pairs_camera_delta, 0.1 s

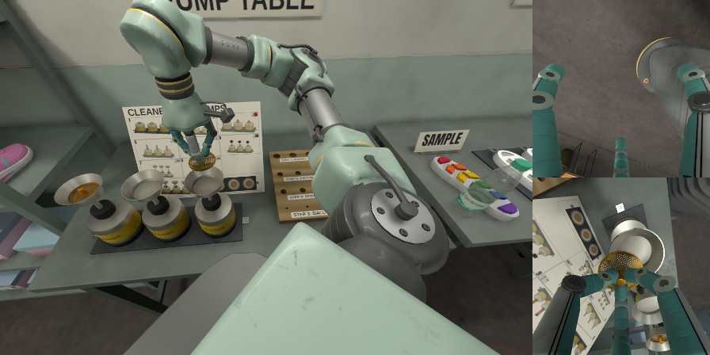R -159 -55 465, 0 67 74, -69 54 -48, 8, tips 0 -12 146, 10 6 147, -11 6 147. L -458 398 149, 0 67 74, 35 -69 63, 142, tips 0 82 147, 71 -41 147, -71 -41 147. Base. Head -50 48. Camera 567, 0 -67 -74

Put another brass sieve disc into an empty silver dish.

R: position x=-82 y=+18 z=-14 rotation rx=+0.0 ry=-0.3 rz=+0.3 grip=-8 thumb thumb_x=+0 thumb_y=+7 thumb_z=-3 index index_x=-11 index_y=-7 index_z=-6 middle middle_x=+11 middle_y=-6 middle_z=-6 | L: position x=+0 y=+0 z=+0 rotation rx=+0.0 ry=+0.0 rz=-0.1 | base forward=+0 left=+0 turn_left=+0.0
